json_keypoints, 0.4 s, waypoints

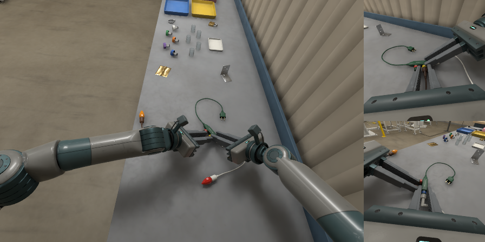R 729 -442 24, 64 49 -60, 58 -81 -5, 19. L 722 -401 24, 43 -73 -53, -81 -58 14, 22. Camera 342 -268 626, 60 -5 -80, 3 -100 8
{"right": {"points": [652.9, -501.0, 95.5, 718.0, -426.8, 24.6, 740.4, -458.2, 22.8]}, "left": {"points": [670.5, -313.4, 87.8, 705.4, -413.2, 27.4, 739.1, -389.2, 21.6]}}

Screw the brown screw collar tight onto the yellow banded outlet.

{"right": {"points": [652.8, -501.1, 95.6, 723.3, -434.4, 24.3, 734.9, -450.7, 23.3]}, "left": {"points": [666.6, -314.8, 87.4, 708.5, -409.7, 24.9, 735.4, -391.0, 23.1]}}
